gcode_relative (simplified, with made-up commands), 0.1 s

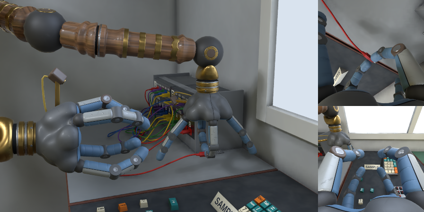R 634 -310 1010, 97 24 -9, 11 -70 -71, 55, tips 0 -37 179, 37 0 179, 0 37 178, -37 0 179. L 827 -64 859, 0 0 -100, -3 100 0, 6, tips 0 13 162, 130 0 169, 0 -13 162, -130 0 170. Base. Camera 635 -922 1209, 7 97 -23, 100 -8 -3

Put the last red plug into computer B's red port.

T2 G91 G1 X-19.5 Y-4.5 Z9.2 A0.0 B0.0 C0.0 S0.0
T2 M100 (thumb) 0.0 -1.1 -0.8
T2 M100 (index) -2.1 0.0 0.9
T2 M100 (middle) 0.0 1.0 -0.5
T2 M100 (ring) 2.0 0.0 1.2
